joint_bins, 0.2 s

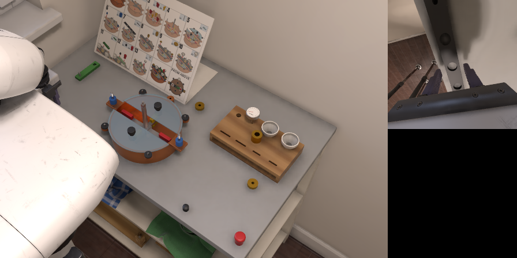R joints -114 82 94 107 99 88 98, 479 417 857, 0 0 -100, 100 -1 0, 53. Torso joints 673. Base. Camera 10 -496 1949, 49 36 -80, 59 -80 1

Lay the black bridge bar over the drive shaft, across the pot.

128 128 128 128 128 128 127 122 128 128 128 128
